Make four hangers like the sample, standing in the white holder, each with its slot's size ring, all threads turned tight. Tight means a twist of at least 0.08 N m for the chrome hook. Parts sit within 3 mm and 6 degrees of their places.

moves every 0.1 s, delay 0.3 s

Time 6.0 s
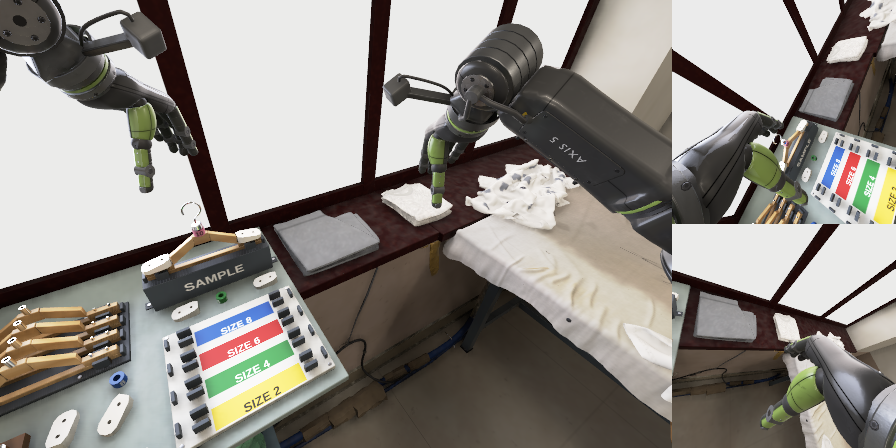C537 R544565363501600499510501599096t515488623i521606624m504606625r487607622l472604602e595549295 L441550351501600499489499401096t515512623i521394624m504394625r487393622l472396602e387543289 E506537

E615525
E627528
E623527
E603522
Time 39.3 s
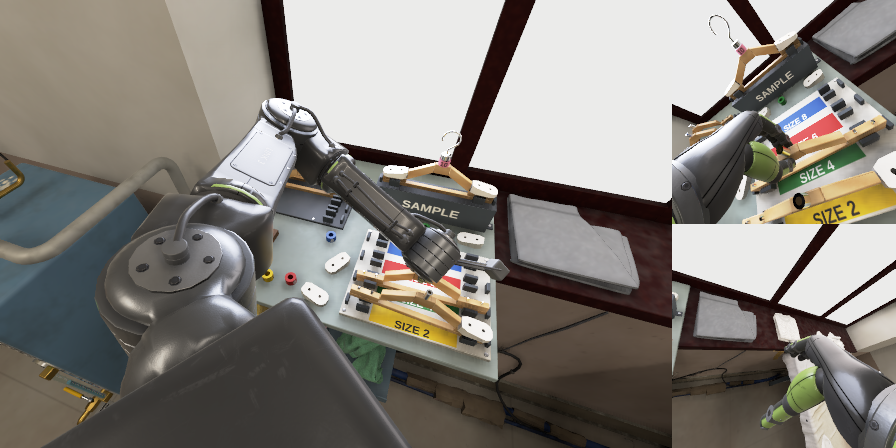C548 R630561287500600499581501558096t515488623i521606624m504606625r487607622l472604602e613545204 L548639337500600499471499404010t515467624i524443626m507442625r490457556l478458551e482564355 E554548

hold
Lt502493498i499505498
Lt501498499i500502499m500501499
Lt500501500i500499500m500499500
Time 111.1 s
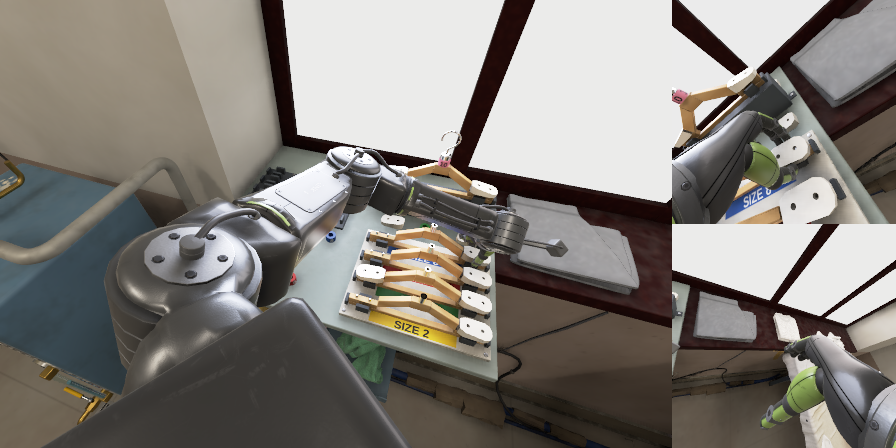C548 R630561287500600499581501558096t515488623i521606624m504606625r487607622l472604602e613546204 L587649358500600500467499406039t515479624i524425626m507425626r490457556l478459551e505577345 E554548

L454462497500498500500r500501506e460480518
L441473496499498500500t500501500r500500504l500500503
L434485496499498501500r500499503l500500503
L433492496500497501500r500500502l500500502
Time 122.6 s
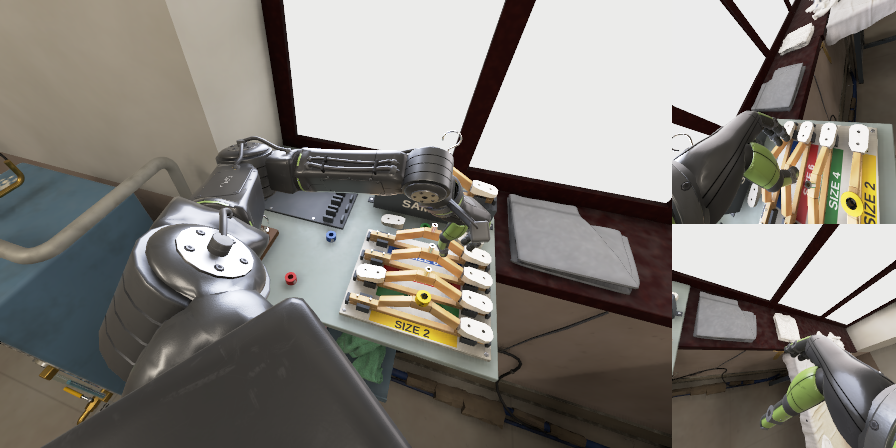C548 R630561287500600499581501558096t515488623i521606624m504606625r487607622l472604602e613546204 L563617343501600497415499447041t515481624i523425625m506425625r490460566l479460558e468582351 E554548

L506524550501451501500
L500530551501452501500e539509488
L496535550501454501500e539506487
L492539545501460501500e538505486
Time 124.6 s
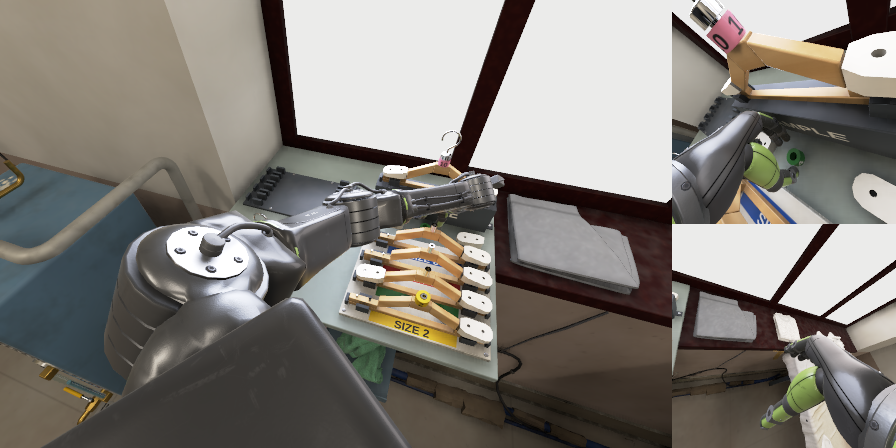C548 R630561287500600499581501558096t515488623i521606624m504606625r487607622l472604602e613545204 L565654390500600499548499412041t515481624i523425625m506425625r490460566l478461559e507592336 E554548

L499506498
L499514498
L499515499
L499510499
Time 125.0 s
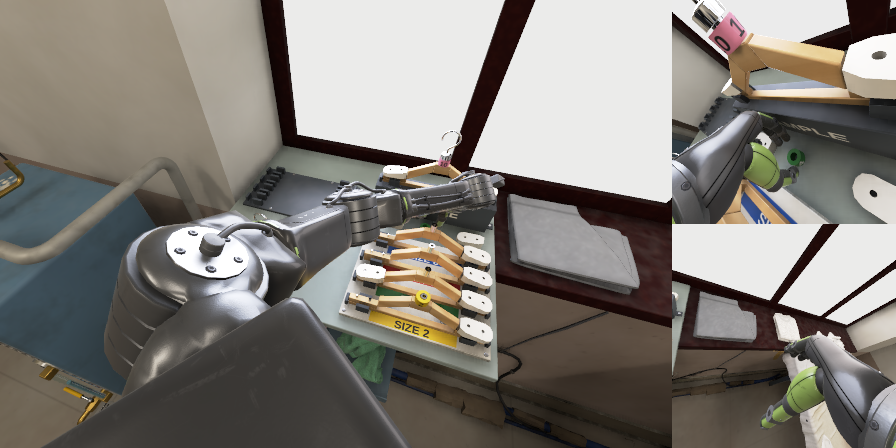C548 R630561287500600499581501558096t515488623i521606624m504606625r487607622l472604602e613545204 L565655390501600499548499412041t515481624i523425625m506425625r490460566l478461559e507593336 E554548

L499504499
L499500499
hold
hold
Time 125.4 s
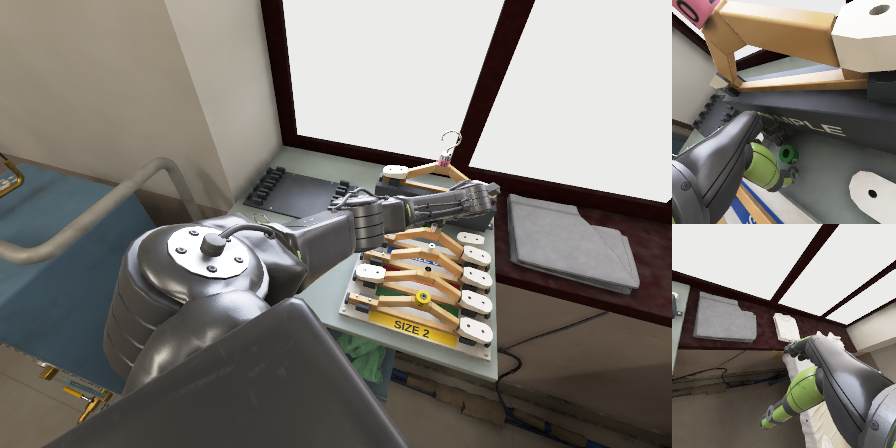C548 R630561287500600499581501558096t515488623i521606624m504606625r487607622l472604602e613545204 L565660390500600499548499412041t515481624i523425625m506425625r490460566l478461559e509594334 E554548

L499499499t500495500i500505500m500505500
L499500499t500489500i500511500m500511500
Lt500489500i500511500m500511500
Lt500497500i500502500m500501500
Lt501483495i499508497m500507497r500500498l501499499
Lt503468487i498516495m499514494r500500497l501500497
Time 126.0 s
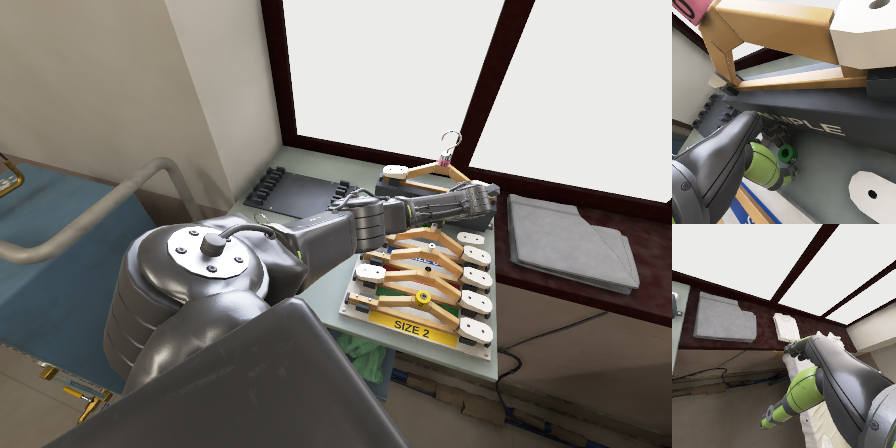C548 R630561287500600499581501558096t515488623i521606624m504606625r487607622l472604602e613545204 L565660390500600499548499413027t515474624i524433625m506432625r490460566l478461559e509594334 E554548

Lt505462481i497521492m499519491l501500497
Lt505464482r500500497l501500497
Lt505465483i497522492m500519492r500500497
Lt504468485i497521492m500518492l500500498
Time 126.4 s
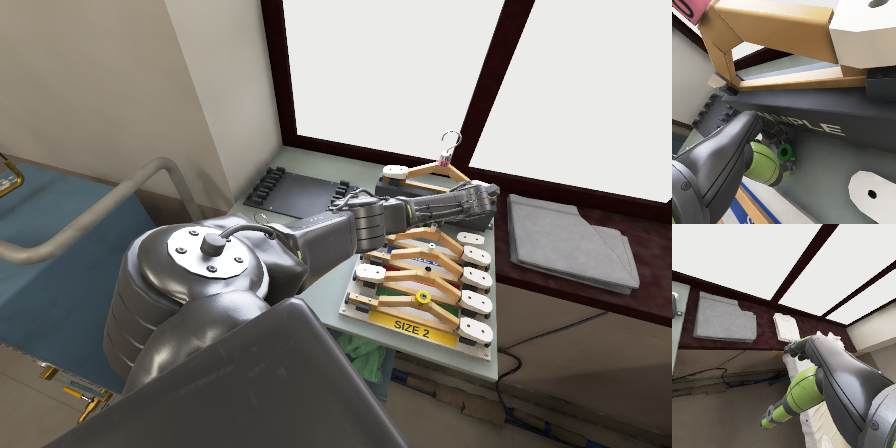C548 R630561287500600499581501558096t515488623i521606624m504606625r487607622l472604602e613545204 L565660390500600499548499412018t515468623i524435625m506435624r490460564l479461557e509594334 E554548

L499497499t504473489i497517495m500515494r500500497l500500498
L498485498t503479492i497512496m500511495l500500498
L497472497500501500500t502484495i498510497m501509497r500499497l500499498
L491465493501505499500t501487496i498509497m501507497l500499498
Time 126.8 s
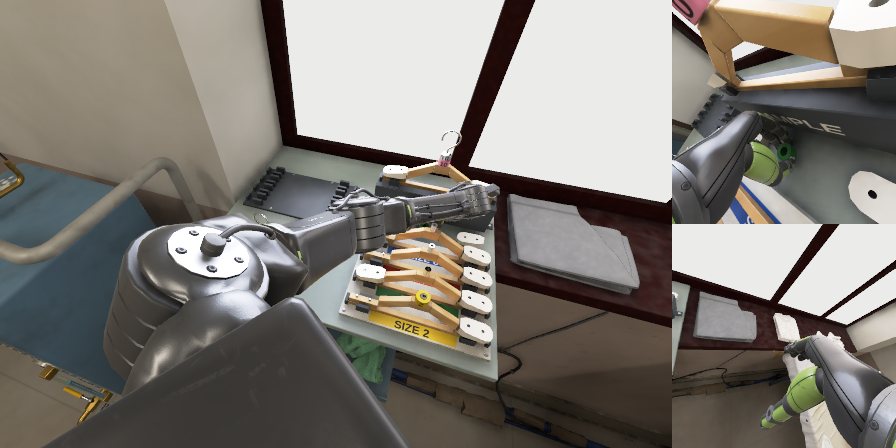C548 R630561287500600499581501558096t515488623i521606624m504606625r487607622l472604602e613545204 L565660390500600499548499413017t515468623i525436625m505435625r490460561l479461554e509594334 E554548

L484463489502509499500t501489497i498508498m501506498e461499519
L479463486502511498500t501490497i498507498m500505498r500499499l500499499e457496519
L475465480502515497500t501491498i499506499m500504499
L473468475503518497500t500491498i499506498r500499499l500499499
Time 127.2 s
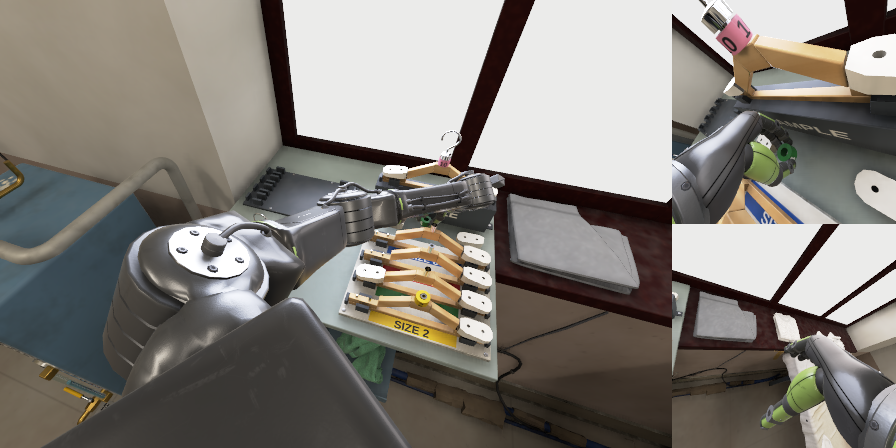C548 R630561287500600499581501558096t515488623i521606624m504606625r487607622l472604602e612546204 L562648388501600501544500410019t515469624i524435625m506435625r490459557l479460552e497593341 E554548

L472471469503522496500t500492498r499499499
L472472462503526495500
L475474454504530493500t501492498i499505499m500503499r500499499
L482479446503534492500e444473502
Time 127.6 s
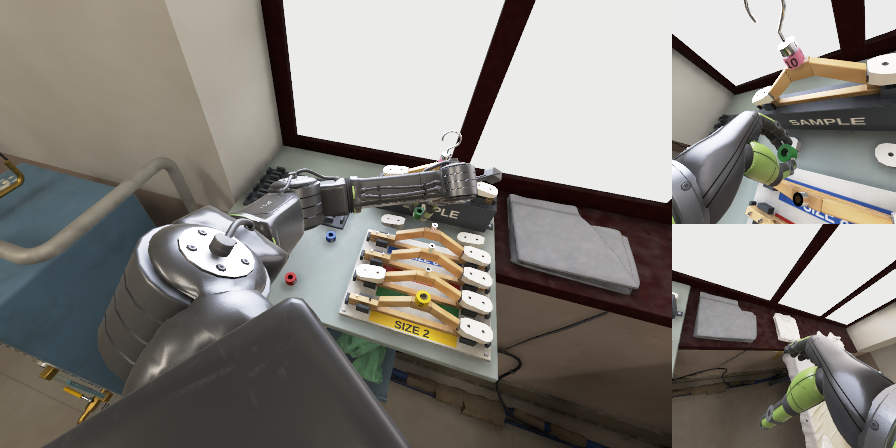C548 R630561287500600499581501558096t515488623i521606624m504606625r487607622l472604602e613546203 L552634379506600505521503402020t515470624i524435625m506436625r490458556l478459551e474591347 E554548

L491484441502535492500r500499500
L500492443500532492500
L507499450499527493500
L510506461499521495500
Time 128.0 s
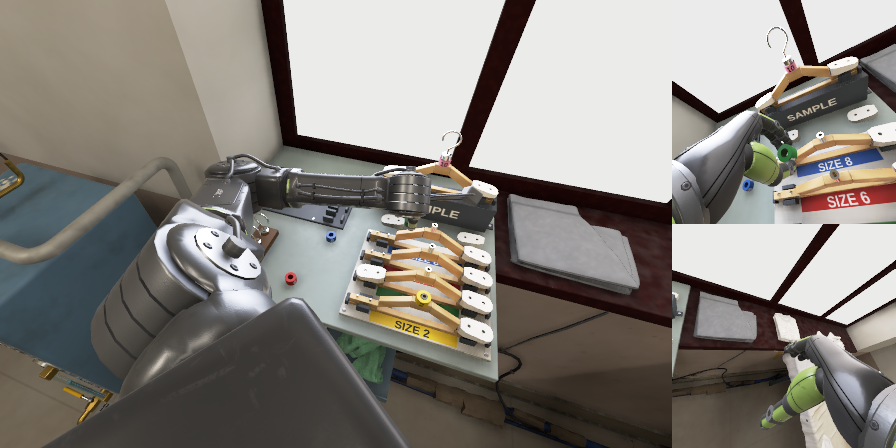C548 R630561287500600499581501558096t515488623i521606624m504606625r487607622l472604602e613546204 L543624359519598505475509404020t515470624i524435625m506436625r490457556l478458551e450581348 E554548

L509510472499514496500
L505511484499508497500
L502509493
L500504497500501500500
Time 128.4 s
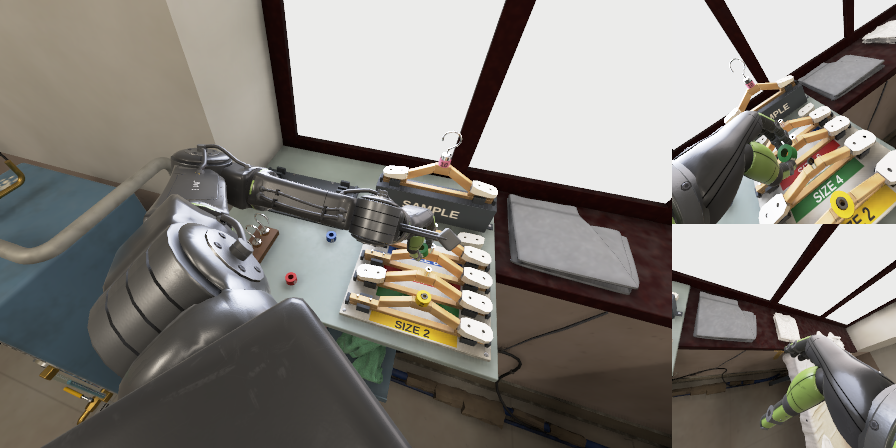C548 R630561287500600499581501558096t515488623i521606624m504606625r487607622l472604602e613546204 L546625339528596495443513419020t515470624i524435625m506436625r490457556l478458551e445580347 E554548

hold
hold
hold
hold
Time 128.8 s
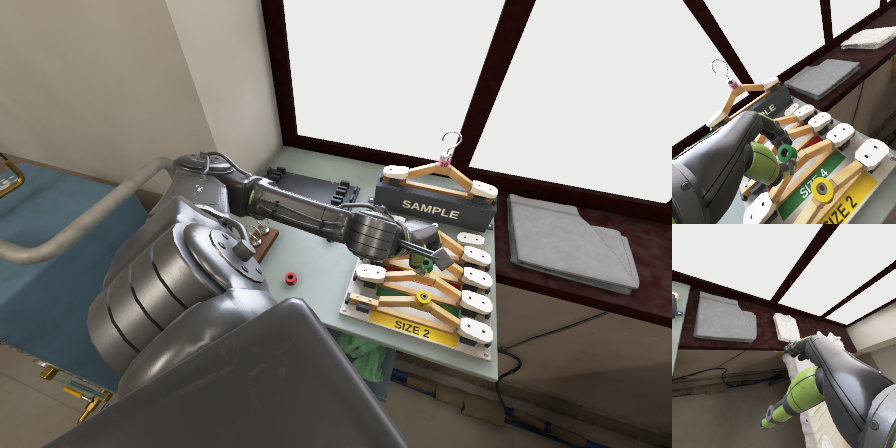C548 R630561287500600499581501558096t515488623i521606624m504606625r487607622l472604602e613546204 L547628337530595493440513421020t515470624i524435625m506436625r490457556l478458551e445581346 E554548

L500499499
L502500500499501501500
L504501501497501503500t501493498
L503501500497501502500m501502499
L501501499
L501501498
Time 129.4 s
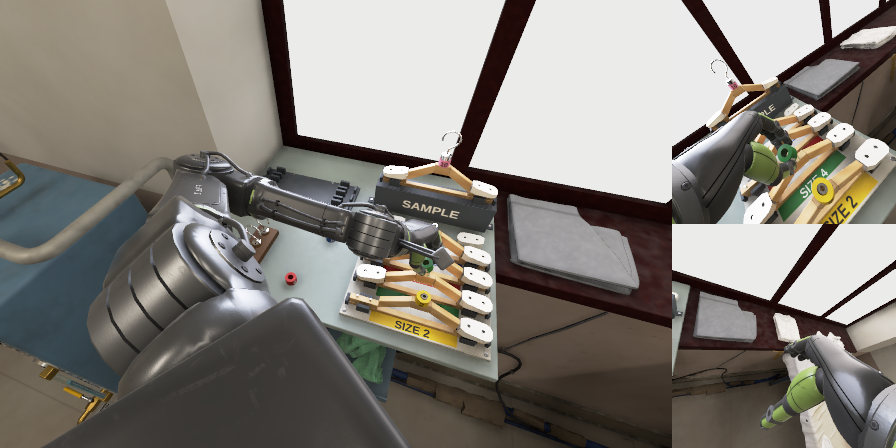C548 R630561287500600499581501558096t515488623i521606624m504606625r487607622l472604602e613546204 L548628337528596492439511422020t515470624i524435625m506436625r490457556l478458551e446582347 E554548

L502502497
L503503497501500503500
L503503498503500509500
L503503499505500512500
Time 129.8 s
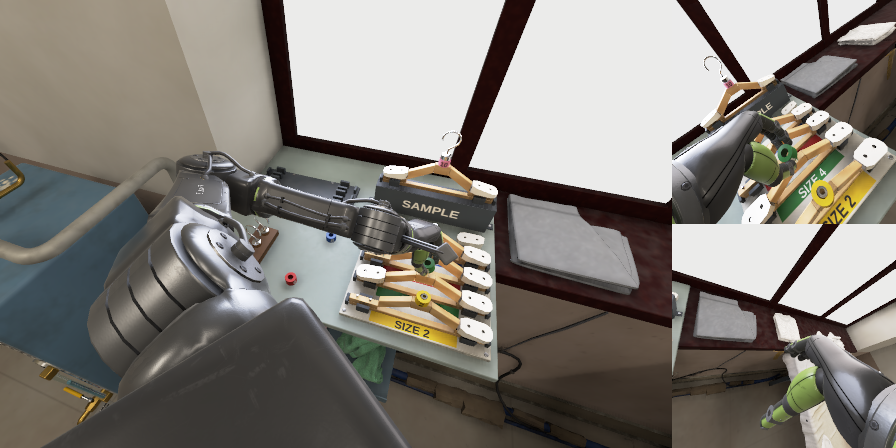C548 R630561287500600499581501558096t515488623i521606624m504606625r487607622l472604602e613546204 L548629337527596490438509422021t515471624i524435625m506435625r490457556l478458551e447582347 E554548

L502503498505500512500
L502503497504500511500
L501504498503500508500
L500505498502500505500
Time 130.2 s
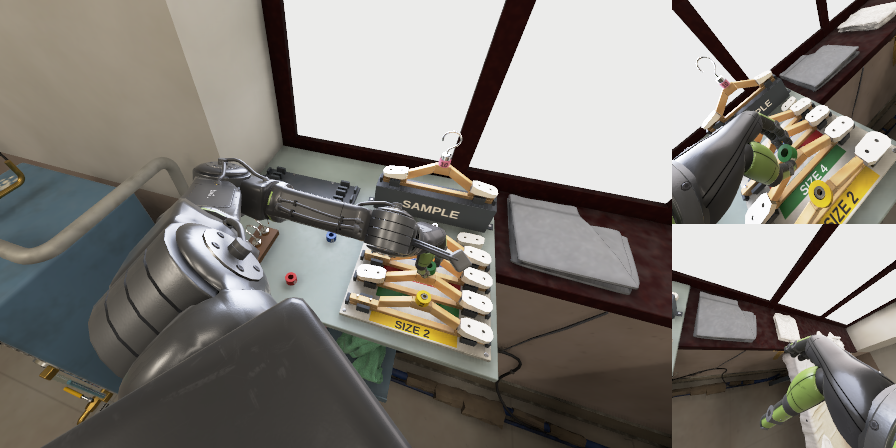C548 R630561287500600499581501558096t515488623i521606624m504606625r487607622l472604602e613546204 L549631337514599494437505422021t515471624i524435625m506435625r490457556l478458551e455587347 E554548

L501504499502500504500e511502501
L501503499501500503500
hold
hold
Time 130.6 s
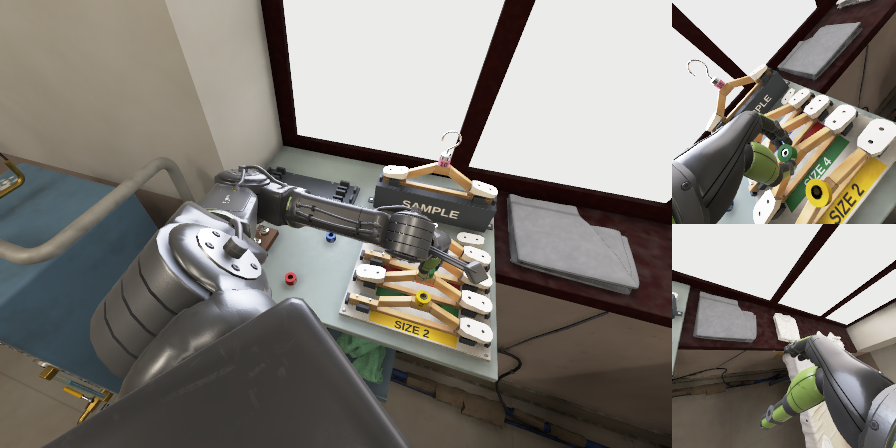C548 R630561287500600499581501558096t515488623i521606624m504606625r487607622l472604602e613546204 L549634336503600498437501423021t515471624i524435625m506435625r490457556l478458551e461590347 E554548

Lt501494499i499504499l500500501
Lt500497500i499502500m500501500
Lt500501500i500499500m500499500l500500499
Lt500502500i500498500m500497500l500500499
Lt500504500i500496500m500495500
L499498499t500509500i500491500m500491500r500502502l500500501
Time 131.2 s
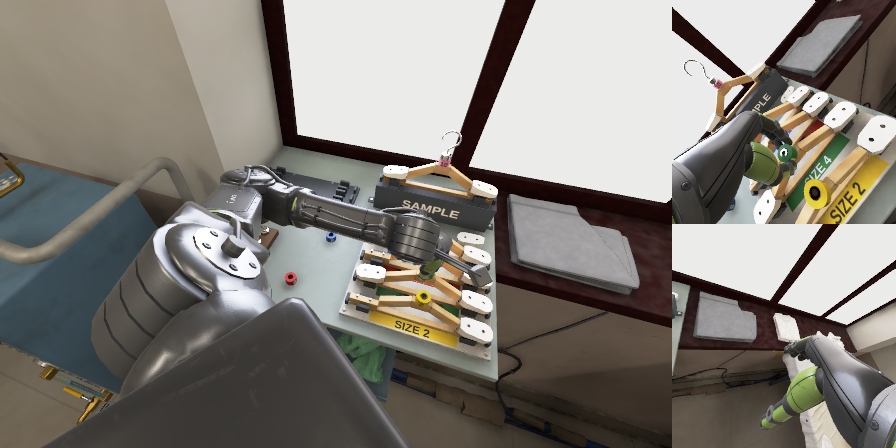C548 R630561287500600499581501558096t515488623i521606624m504606625r487607622l472604602e613546204 L550634337501600499437500423022t515471624i524434626m506435625r490457556l478458551e462589347 E554548

L499494499r500502504l501502505
L499485499i500495500r500502507l501501504
L496478499500498500500i500499500l501502506
L483478501500490500500
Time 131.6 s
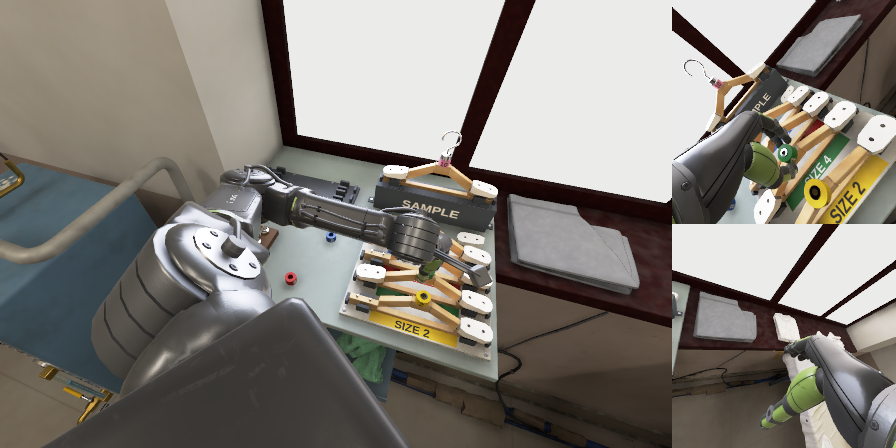C548 R630561287500600499581501558096t515488623i521606624m504606625r487607622l472604602e613546204 L549634336501600499437500423038t515479624i524426626m506426625r490459558l478459552e461589347 E554548

L468482504500481500500r500500502l501501504
L453491506500472501500r500500502
L442499508500466501500r500500502
L437506509500463501500
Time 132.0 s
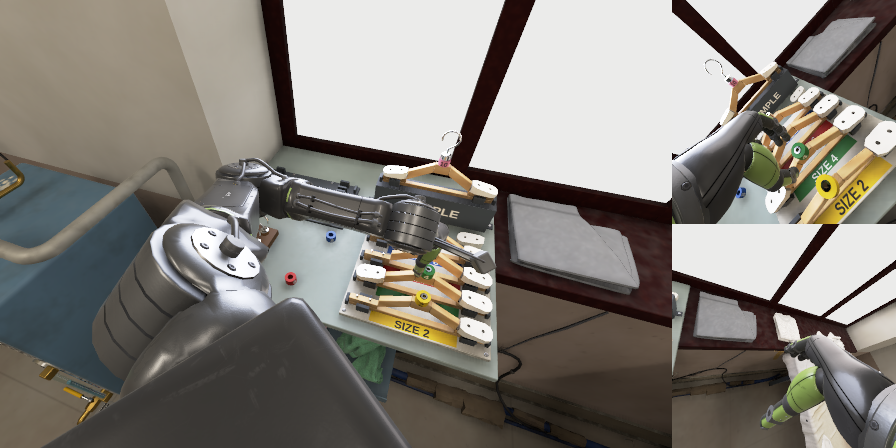C548 R630561287500600499581501558096t515488623i521606624m504606625r487607622l472604602e613546204 L542625338502600499449500414041t515481624i524425626m506425625r490460564l479461558e458586348 E554548

L436510509500462501500r500500501e468484496
L438513509500463501500e469479496
L438517508500463501500e470474496
L439521508500464501500
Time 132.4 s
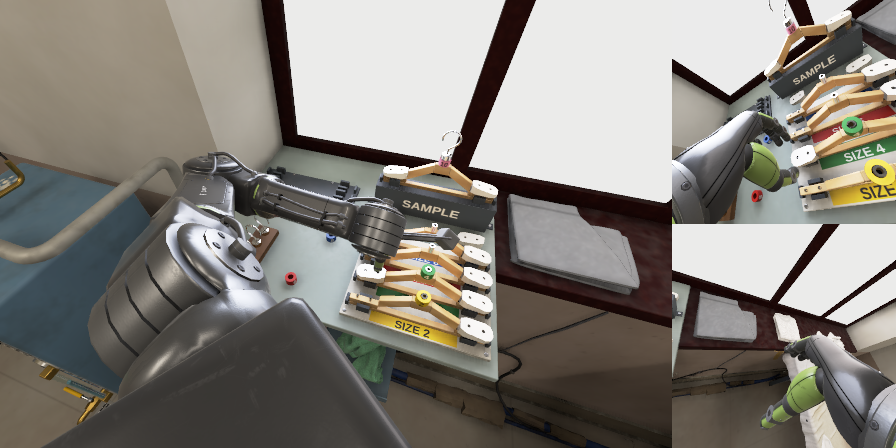C548 R630561287500600499581501558096t515488623i521606624m504606625r487607622l472604602e613546204 L516627342501600499500499400041t515481624i524425626m506425625r490460566l479461559e445580347 E554548

L441524508500465501500
L447526507500469501500
L454528506500473500500
L465529505500479500500
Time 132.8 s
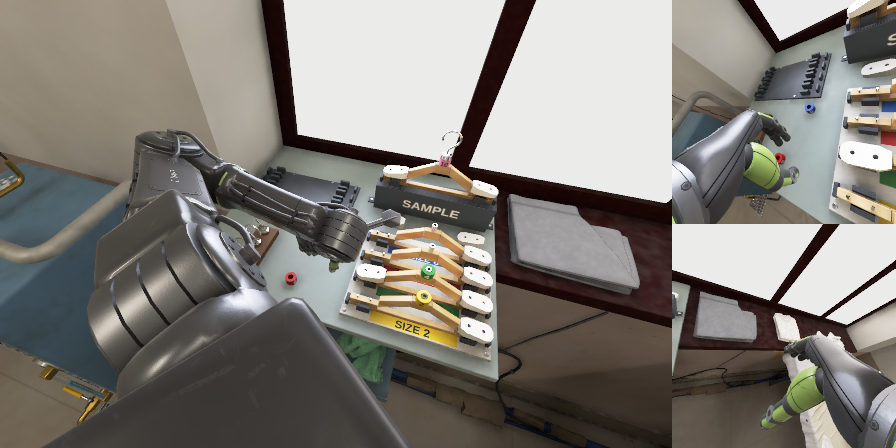C548 R630561287500600499581501558096t515488623i521606624m504606625r487607622l472604602e613546204 L490636346500600500553499415041t515481624i524425626m506425625r490460566l479461559e433567345 E554548

L476527503500486501500
L487520500500492501500
L495513499500497500500
L499507499
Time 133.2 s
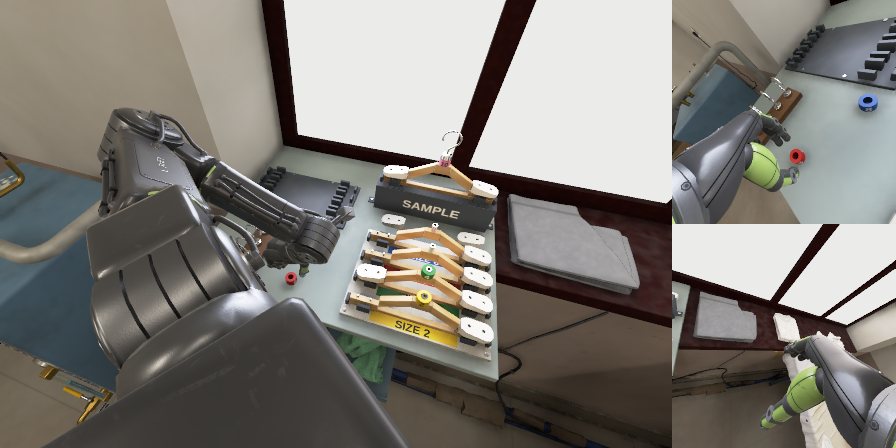C548 R630561287500600499581501558096t515488623i521606624m504606625r487607622l472604602e613546204 L474649349500600500577500436041t515481624i524425626m506425625r490460566l479461559e430563344 E554548

hold
hold
hold
hold
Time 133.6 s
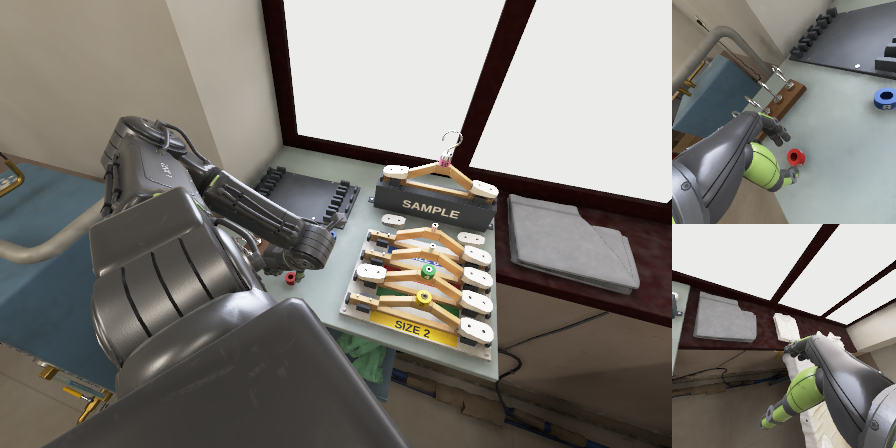C548 R630561287500600499581501558096t515488623i521606624m504606625r487607622l472604602e613546204 L473653349500600499579500438041t515481624i524425626m506425625r490460566l479461559e430565344 E554548

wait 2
L501498499
hold
L500499499
hold
L499500499
L499507498
L500513498
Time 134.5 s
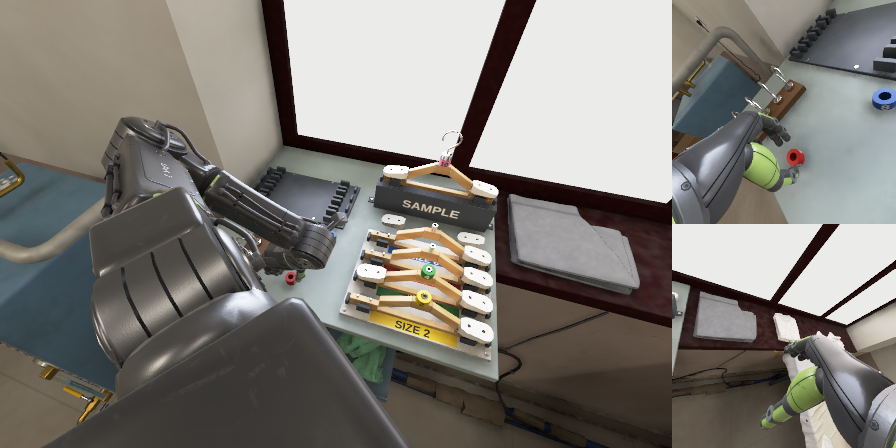C548 R630561287500600499581501558096t515488623i521606624m504606625r487607622l472604602e613546204 L473653349500600500579500438041t515481624i524425626m506425625r490460566l479461559e430565344 E554548

L500514498
L499511499
L499506499
hold
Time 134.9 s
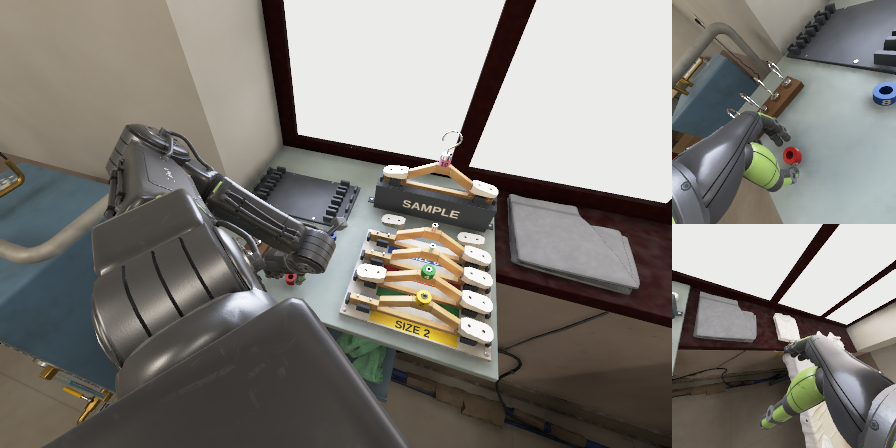C548 R630561287500600499581501558096t515488623i521606624m504606625r487607622l472604602e613546204 L473658349500600499579500438041t515481624i524425626m506425625r490460566l479461559e431569343 E554548

hold
hold
L500499499t500488500i500513499m500511500
L501500499
Lt500490500i500506500m500510500
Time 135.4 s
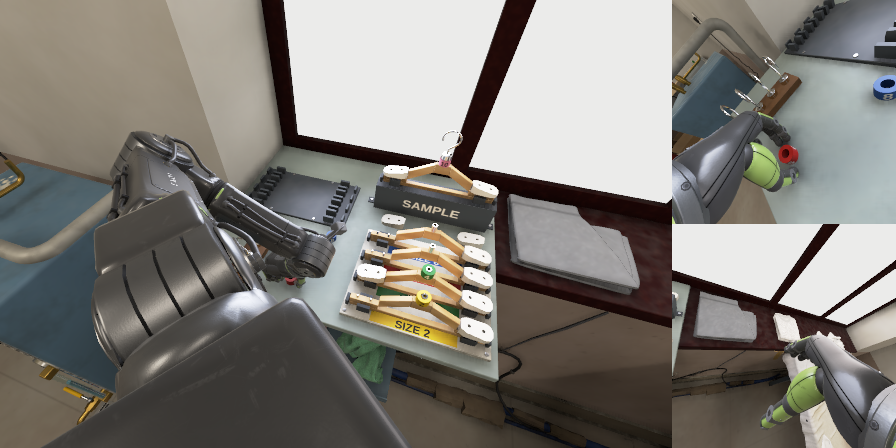C548 R630561287500600499581501558096t515488623i521606624m504606625r487607622l472604602e613546204 L473660349500600500579500438041t515481624i524425626m506425625r490460566l479461559e431570343 E554548

Lt500496500i500501500
Lt502487496i499506498m500505498r500500499l500500499
Lt503473489i498514495m499512494r500500497l500500498
Lt504468486i497516495m499515493l501500497
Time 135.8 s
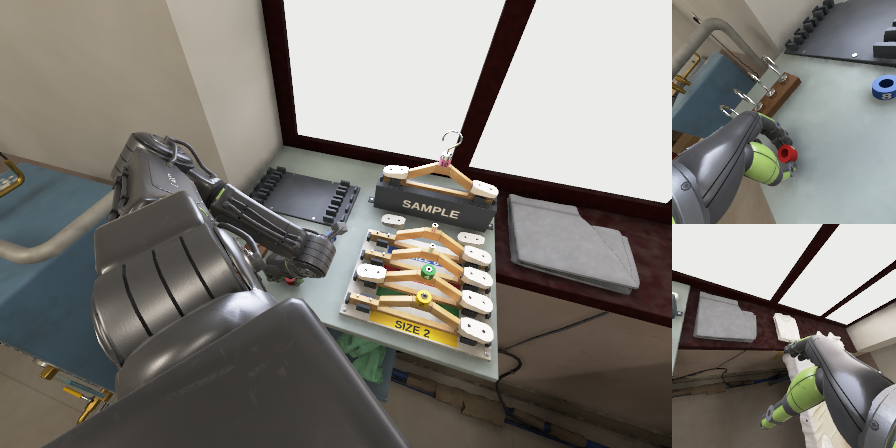C548 R630561287500600499581501558096t515488623i521606624m504606625r487607622l472604602e613546204 L473660349500600500579500438022t515472625i524435625m506435626r490460566l479461559e431571343 E554548

Lt503472488i497514495m499514493r500500497
Lt502473489i497515495m499515493r500500497l501499497
Lt502474490m500515494
Lt502476491i498514496m500514495r500500497l500500498
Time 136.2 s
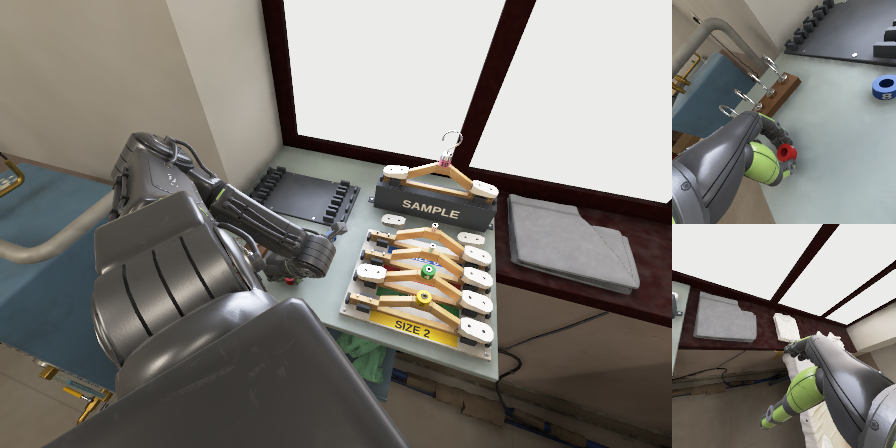C548 R630561287500600499581501558096t515488623i521606624m504606625r487607622l472604602e613546204 L473660349500600500579500438018t516469624i524436625m506435625r490460563l479461557e431571343 E554548

Lt501477491i499513496m500513495l500500498
L501494499t501482494i499510497m500510496r500499497l500500498
L502486499500501500500t500485496i499508498m500508497l500499498
L511478500501505499500t500487496i498507498m500507497r500499498
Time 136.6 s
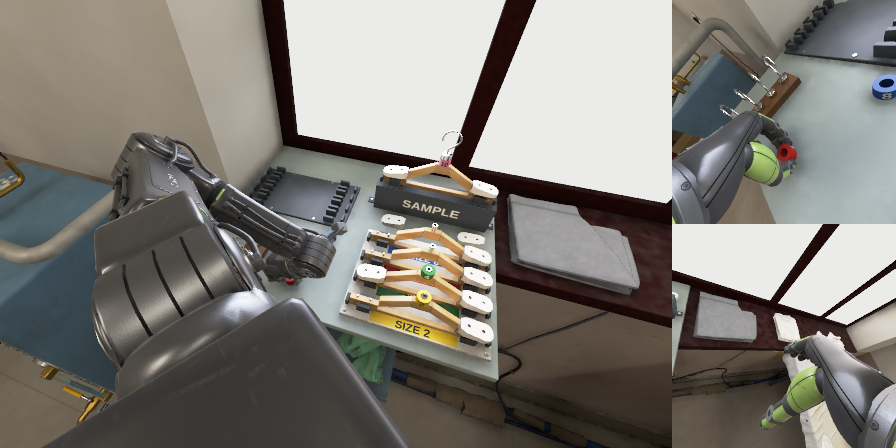C548 R630561287500600499581501558096t515488623i521606624m504606625r487607622l472604602e613546204 L473660349500600500579500438019t516469624i524437625m506435625r490460559l479461554e431571343 E554548

L526475500503512498500t500488497i499506499m500506498r500499498l500499499
L540474500503518497500t500489497i499505499l500499499
L549473501504522496500t500490498r499499499
L554473501504524496500i499504499m500506498r499498499
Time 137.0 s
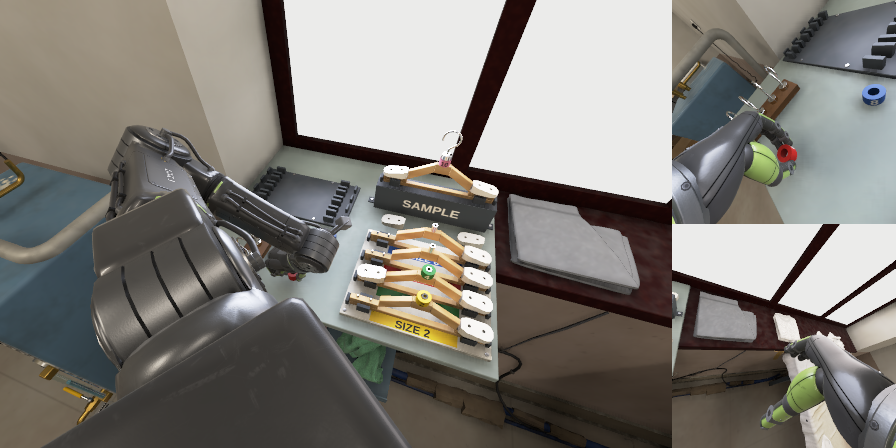C548 R630561287500600499581501558096t515488623i521606624m504606625r487607622l472604602e613546204 L479652349502600501573500431020t515470624i524437625m506435625r490459557l479459552e431569344 E554548

L556474501504525495500t501490498m500505498l500499500
L556476502503525494500t501491497
L555478502503525494500
L556478502502525494500e520509506
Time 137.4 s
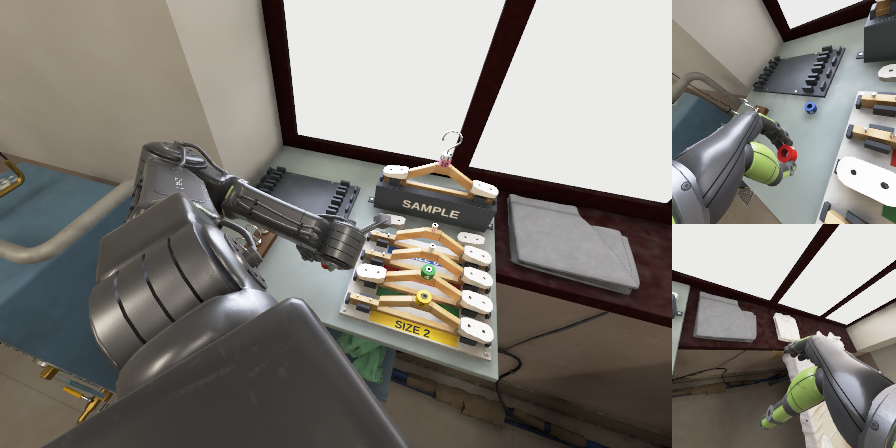C548 R630561287500600499581501558096t515488623i521606624m504606625r487607622l472604602e613546204 L502641350509599505544500410020t514471625i524437626m507435625r490457556l478458551e437577345 E554548

L557479502502526494500e521507506
L555482502501525494500e519505506
L551484502500524493500t501491498
L545488502500521494500
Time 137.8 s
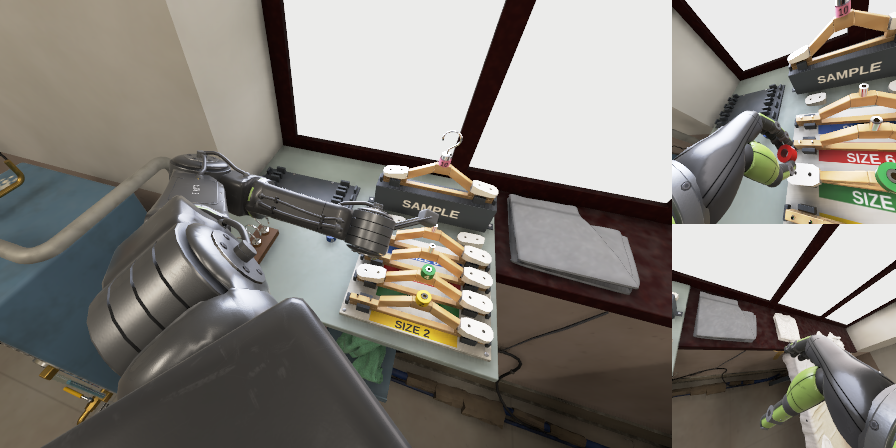C548 R630561287500600499581501558096t515488623i521606624m504606625r487607622l472604602e613546204 L528632352519598502507501400020t515471624i524437626m507435625r490457556l478458551e446582347 E554548

L537492501500517495500
L527497501499512496500
L517501500499508497500
L509503499500504498500
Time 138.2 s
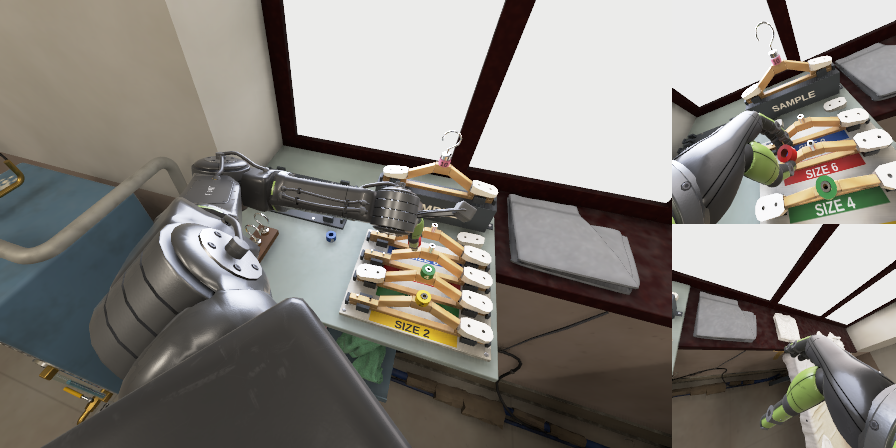C548 R630561287500600499581501558096t515488623i521606624m504606625r487607622l472604602e613545204 L548627352526596495475501403020t515471624i524437626m507435625r490457556l478458551e454584348 E554548

hold
hold
L499499499500500500500
hold
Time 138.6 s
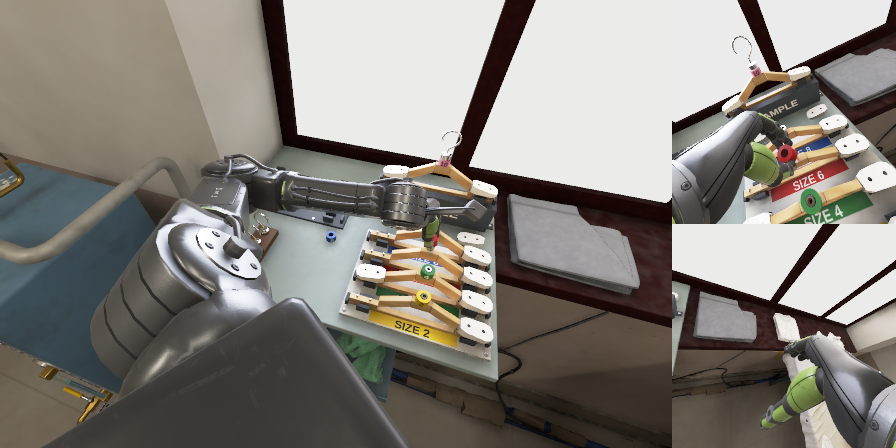C548 R630561287500600499581501558096t515488623i521606624m504606625r487607622l472604602e613545204 L553628352528596492468501405020t515471624i524437626m507435625r490457556l478458551e455585348 E554548

hold
L500499499500500499500
L501501499500500498500
L502503499500500498500
L503503499
L504503498
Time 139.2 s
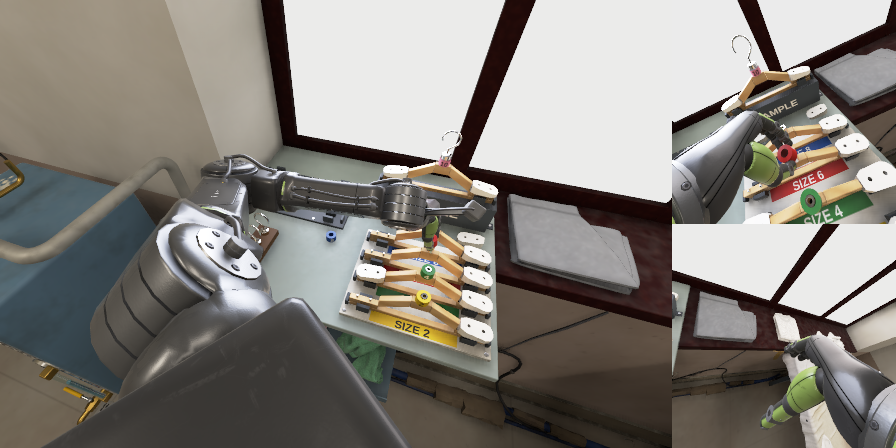C548 R630561287500600499581501558096t515488623i521606624m504606625r487607622l472604602e613545204 L553628352529595491468501405020t515471624i524437626m507435625r490457556l478458551e455585348 E554548

L504503497502500505500t500492498
L503503497504500512500
L502503498505500513500
L502503498504500511500
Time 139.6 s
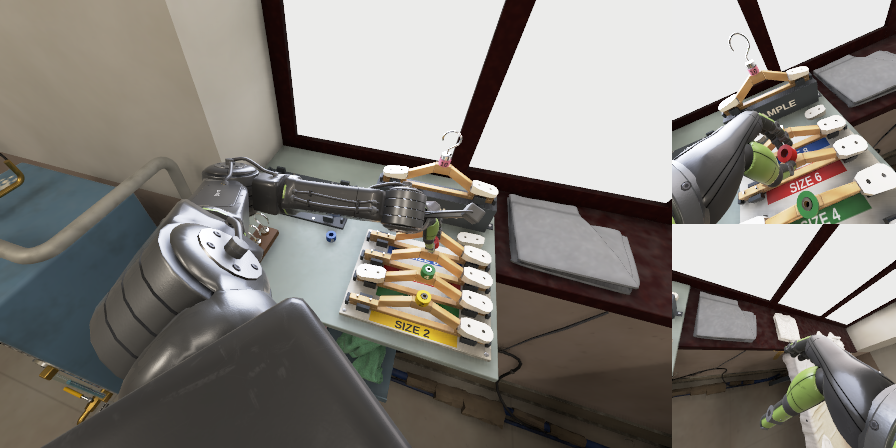C548 R630561287500600499581501558096t515488623i521606624m504606625r487607622l472604602e613545204 L555630353530595492468502405020t515471624i524437626m507435625r490457556l478458551e458587347 E554548

L502503498503500509500
L501504498503500507500
L500504498502500505500
L500504498501500504500
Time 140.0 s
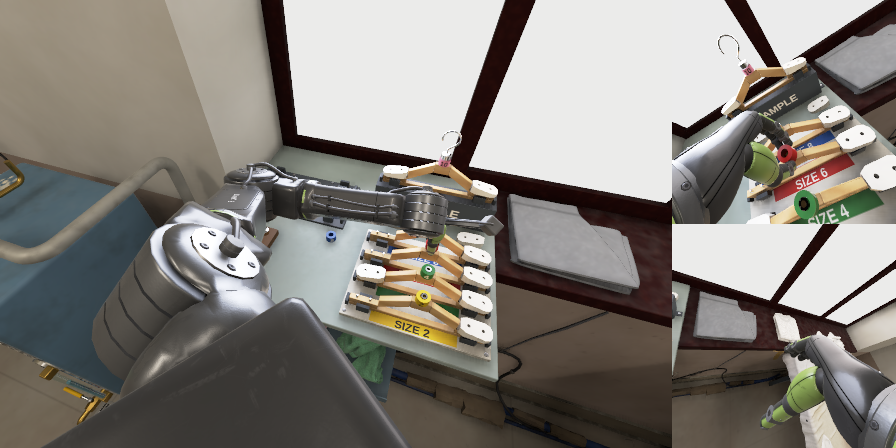C548 R630561287500600499581501558096t515488623i521606624m504606625r487607622l472604602e613545204 L555632352512599498467502406020t515471624i524437626m507435625r490457556l478458551e466590347 E554548

hold
hold
hold
hold
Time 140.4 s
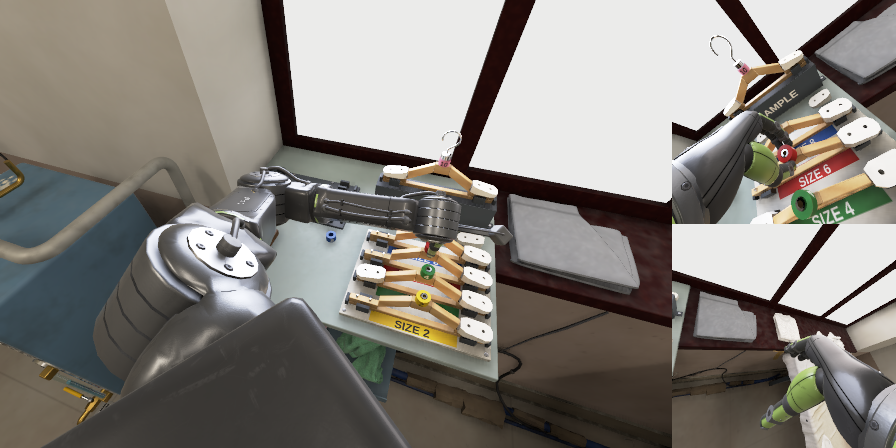C548 R630561287500600499581501558096t515488623i521606624m504606625r487607622l472604602e613545204 L555634352505600500467502406020t515471624i524437626m507435625r490457556l478458551e470591347 E554548

hold
L499500499
hold
hold
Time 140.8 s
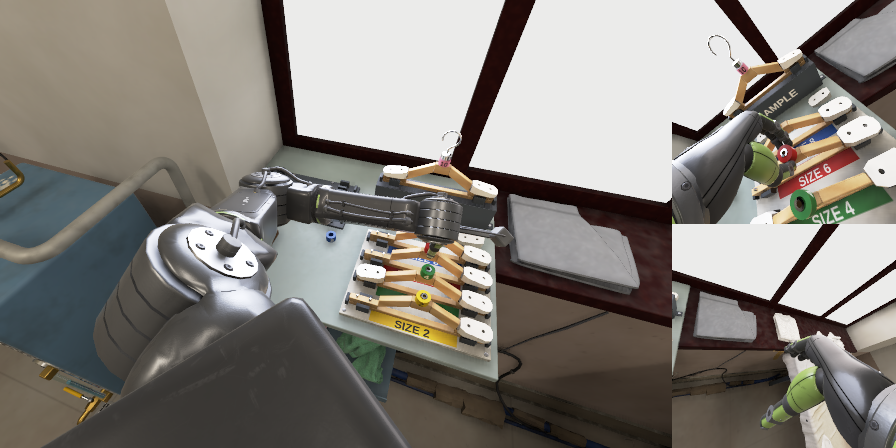C548 R630561287500600499581501558096t515488623i521606624m504606625r487607622l472604602e613545204 L555634352505600500467502406020t515471624i524437626m507435625r490457556l478458551e470591347 E554548

Lt501495499i500502499m499503499
Lt500498500i500501500m500501500
Lt500501500i500499500m500499500
Lt500503500i500496500m501496500
L499498499t500505500i500493500m500494500
L500495499t500510500i500489500m500490500r500501502l500500503
L499485499t500507500i500492500m500493500r500502506l501502505
